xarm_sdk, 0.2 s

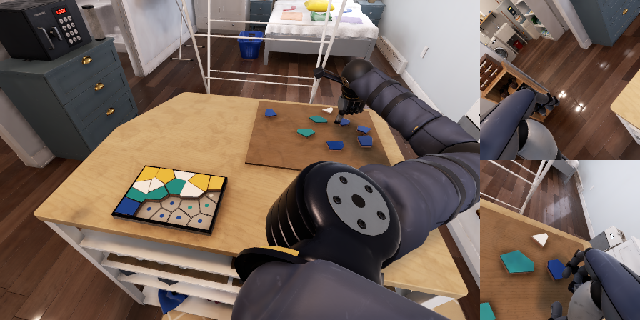R 102 -803 62, 0 1 -100, -11 -99 -1, 24, tips 16 20 106, 16 74 108, 6 44 74, -10 40 66, -21 39 60. L 610 -9 232, 0 0 -100, -100 0 0, 96, tips 15 12 123, 21 -106 124, 4 -106 125, -13 -107 122, -28 -104 102. Base. Head -61 44. Camera 90 -72 496, 35 -63 -70, -88 -48 0
right.set_servo_cartesian([102.0, -802.9, 62.0, -179.6, 0.3, -6.2])
right.set_gripper_position(212)
right.move_thumb(16.0, 19.8, 106.1)
right.move_index(16.5, 74.0, 107.5)
right.move_middle(6.4, 43.5, 74.4)
right.move_ring(-9.6, 40.1, 66.2)
right.move_little(-21.4, 39.3, 59.9)
left.set_servo_cartesian([610.0, -8.5, 232.2, -179.7, 0.2, -89.8])
left.set_gripper_position(850)
left.move_thumb(15.1, 12.0, 123.1)
left.move_index(21.1, -105.7, 124.2)
left.move_middle(4.0, -106.2, 125.3)
left.move_ring(-12.5, -106.9, 121.5)
left.move_little(-28.1, -104.4, 102.2)
base.move(0.0, 0.0, 0.0)
head.move(-61.1, 44.2)

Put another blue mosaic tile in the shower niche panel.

right.set_servo_cartesian([49.4, -828.7, 61.4, -180.0, 0.1, -5.5])
right.set_gripper_position(214)
right.move_thumb(16.0, 19.6, 106.1)
right.move_index(16.5, 74.3, 107.5)
right.move_middle(6.4, 43.5, 74.5)
right.move_ring(-9.7, 40.2, 65.7)
right.move_little(-20.7, 39.5, 59.5)
left.set_servo_cartesian([610.2, -8.5, 232.1, -179.8, 0.2, -89.8])
head.move(-61.0, 44.2)
